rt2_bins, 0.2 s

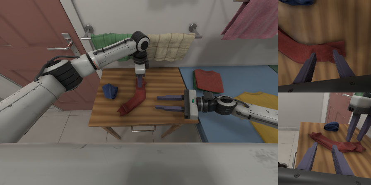R 364 -100 906, 23 91 -35, 97 -25 1, 43. L 530 -4 873, 2 0 -100, 100 3 2, 49. Base. Head 0 56. Camera 141 0 1328, 56 0 -83, 0 -100 0

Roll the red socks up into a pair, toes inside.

0 123 135 127 141 127 124 170 130 126 117 128 128 128 157 128 128 128 128 128
